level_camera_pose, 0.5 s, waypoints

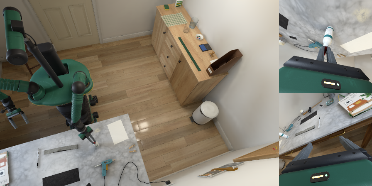R -969 1512 411, 43 57 -70, -90 29 -32, 110. L -299 1477 263, 46 77 -45, 65 6 76, 11. Base. Camera 1617, 6 89 46, 100 -7 0
R258878353543557430410529468110 L425869316546577455565506576011 B500500500

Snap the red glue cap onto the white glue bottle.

R258878353543557429410528468110 L425873316546576455565506576000
